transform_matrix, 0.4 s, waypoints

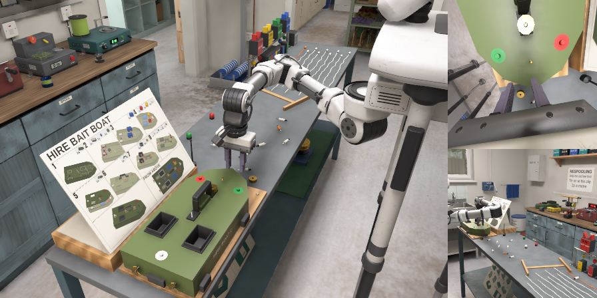R 565 180 116, 1 0 -100, 100 3 1, 35. Base. Camera 163 1028 790, 39 -74 -55, -89 -45 -2
matrix: -0.032 0.999 0.006 0.565 0.999 0.032 0.003 0.180 0.003 0.006 -1.000 0.116; gripper: 0.035
base: 0.000 0.000 0.000

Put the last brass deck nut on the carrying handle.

matrix: 0.063 0.998 0.003 0.541 0.998 -0.063 0.004 0.094 0.004 0.003 -1.000 0.077; gripper: 0.039
